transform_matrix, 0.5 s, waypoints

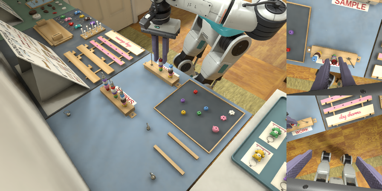R 367 68 262, 0 0 -100, 0 -100 0, 128. L 443 292 86, 0 -1 -100, 70 -72 0, 25. Base. Camera 650 843 565, -13 -63 -77, -95 30 -8
right matrix: 1.000 -0.001 0.002 0.367 -0.001 -1.000 0.000 0.068 0.002 0.000 -1.000 0.262; gripper: 0.128
left matrix: 0.716 0.698 -0.002 0.443 0.698 -0.716 -0.008 0.292 -0.007 0.004 -1.000 0.086; gripper: 0.025
base: 0.000 0.000 0.000

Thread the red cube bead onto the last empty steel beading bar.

left matrix: 0.772 0.636 -0.001 0.418 0.636 -0.772 -0.008 0.336 -0.006 0.006 -1.000 0.120; gripper: 0.018
